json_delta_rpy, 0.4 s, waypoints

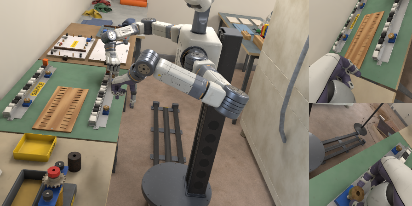R 459 -165 49, 0 0 -100, -42 91 0, 14, tips 15 26 124, 15 65 125, 7 45 63, -10 42 56, -22 41 51. L 359 441 225, 0 0 -100, -77 64 0, 41, tips 15 -8 125, 15 -86 126, 6 -43 75, -10 -41 66, -21 -39 59. Base. Camera 301 1512 813, -5 -88 -48, -99 -1 12

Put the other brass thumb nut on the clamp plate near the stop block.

{"right": {"position": {"x": -0.2, "y": -0.1, "z": -5.2}, "grip": 0.00, "thumb": {"thumb_x": 2.4, "thumb_y": 14.0, "thumb_z": -3.6}, "index": {"index_x": 2.1, "index_y": -13.0, "index_z": -4.2}, "middle": {"middle_x": 0.0, "middle_y": -0.5, "middle_z": 0.6}, "ring": {"ring_x": -0.1, "ring_y": 0.6, "ring_z": -0.6}, "little": {"little_x": 0.7, "little_y": -0.8, "little_z": 0.7}}, "left": {"position": {"x": -0.3, "y": 0.0, "z": 0.1}, "thumb": {"thumb_x": 0.0, "thumb_y": -0.1, "thumb_z": 0.0}, "index": {"index_x": 0.0, "index_y": 0.1, "index_z": 0.0}, "middle": {"middle_x": 0.0, "middle_y": 0.0, "middle_z": 0.1}, "ring": {"ring_x": 0.0, "ring_y": -0.1, "ring_z": -0.8}, "little": {"little_x": -0.6, "little_y": 0.0, "little_z": -0.2}}}
